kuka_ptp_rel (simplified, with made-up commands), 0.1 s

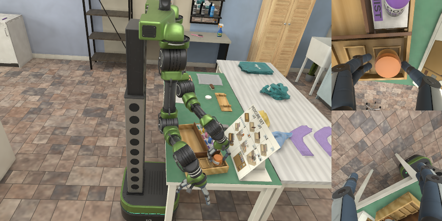R joints 80 0 111 31 -85 132, 207 -621 936, 0 0 -100, -88 47 0, 126, tips 0 -75 146, 12 74 147, -12 74 147. L joints -66 38 48 -38 -74 -104, 388 -325 888, -1 1 -100, 100 6 -1, 64, tips 0 40 145, 12 -41 147, -12 -41 147. Torso joints 705. Base. Camera 10 -1308 1866, 4 83 -56, 100 -1 7

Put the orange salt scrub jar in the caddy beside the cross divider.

R: PTP_REL {A1 0.08, A2 -0.02, A3 0.03, A4 0.06, A5 -0.04, A6 -0.05}
L: PTP_REL {A1 -0.06, A2 -0.39, A3 2.28, A4 0.25, A5 -1.53, A6 -1.14}
L: GRIP(97.8)
L: SET_thumb({thumb_x 0.0, thumb_y 3.9, thumb_z -0.4})
L: SET_index({index_x 0.0, index_y -1.5, index_z 0.0})
L: SET_middle({middle_x 0.0, middle_y -1.5, middle_z 0.0})
